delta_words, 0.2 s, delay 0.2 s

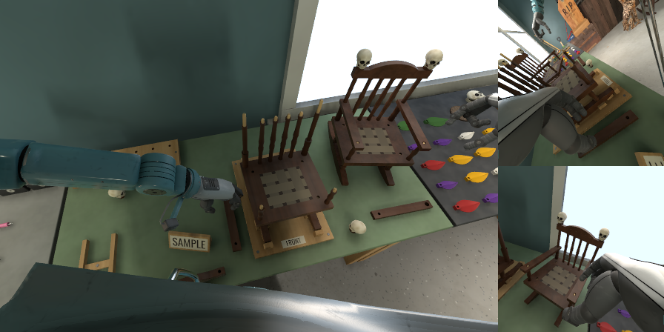R 497 411 364, -42 90 -4, -7 1 100, 39, tips 15 9 124, 15 84 125, 6 44 75. L -70 573 247, 1 100 0, -95 1 -31, 40, tips 15 -19 124, 23 -74 126, 7 -74 125. Base. Camera 1459, 0 84 55, 100 0 0

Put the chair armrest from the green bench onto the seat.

R right 0 open 1t500500500i500499500m500500500 L left 4 down 47 away 7 cw 4 open 1t500500500i500500500m500500500 B500500500
